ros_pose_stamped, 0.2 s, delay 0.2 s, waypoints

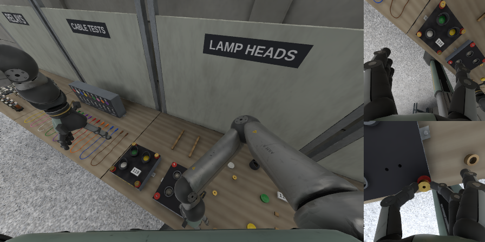R 204 -39 84, 0 0 -100, -61 -80 0, 20, tips 0 -20 144, 23 78 145, 0 17 146, -23 83 144. L 425 381 390, -1 0 -100, 17 -98 0, 126, tips 0 76 145, 23 -74 147, 0 -74 147, -23 -74 147. Base. Camera 135 1 802, 69 -1 -73, -1 -100 0
right_pose: {position: {x: 0.2035, y: -0.0392, z: 0.0844}, orientation: {x: 0.947, y: -0.320, z: 0.000, w: 0.003}}
right_gripper: {position: 0.0196}
right_thumb: {thumb_x: 0.0000, thumb_y: -0.0201, thumb_z: 0.1440}
right_index: {index_x: 0.0230, index_y: 0.0776, index_z: 0.1454}
right_middle: {middle_x: 0.0000, middle_y: 0.0172, middle_z: 0.1461}
right_ring: {ring_x: -0.0230, ring_y: 0.0832, ring_z: 0.1436}
left_pose: {position: {x: 0.4250, y: 0.3809, z: 0.3903}, orientation: {x: 0.996, y: 0.088, z: -0.003, w: 0.002}}
left_gripper: {position: 0.1261}
left_thumb: {thumb_x: 0.0000, thumb_y: 0.0757, thumb_z: 0.1449}
left_index: {index_x: 0.0230, index_y: -0.0740, index_z: 0.1466}
left_middle: {middle_x: 0.0000, middle_y: -0.0740, middle_z: 0.1466}
left_ring: {ring_x: -0.0230, ring_y: -0.0740, ring_z: 0.1466}
base: {forward: 0.0000, left: 0.0000, turn_left: 0.000}

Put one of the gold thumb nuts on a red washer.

right_pose: {position: {x: 0.2015, y: -0.0392, z: 0.0844}, orientation: {x: 0.716, y: -0.699, z: -0.002, w: -0.001}}
right_gripper: {position: 0.0049}
right_thumb: {thumb_x: 0.0000, thumb_y: -0.0081, thumb_z: 0.1397}
right_index: {index_x: 0.0230, index_y: 0.0775, index_z: 0.1455}
right_middle: {middle_x: 0.0000, middle_y: -0.0020, middle_z: 0.1383}
right_ring: {ring_x: -0.0230, ring_y: 0.0890, ring_z: 0.1403}
left_pose: {position: {x: 0.4249, y: 0.3807, z: 0.3898}, orientation: {x: 0.996, y: 0.087, z: -0.003, w: 0.002}}
base: {forward: 0.0000, left: -0.0001, turn_left: 0.000}
